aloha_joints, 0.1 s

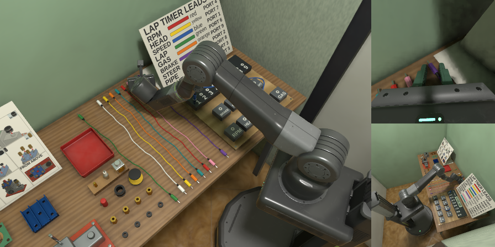R joints 5 76 63 -96 36 -52, 828 -189 16, 52 -63 -57, -77 -64 0, 28. Torso joints 497. Base. Camera 235 557 1042, 24 -50 -83, -89 -45 1
[0.083, 1.330, 1.101, -1.680, 0.635, -0.906, 0.26, 0.497, 0.000, 0.000, 0.000]

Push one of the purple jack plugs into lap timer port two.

[0.085, 1.337, 1.096, -1.684, 0.633, -0.904, 0.26, 0.497, 0.000, 0.000, 0.000]
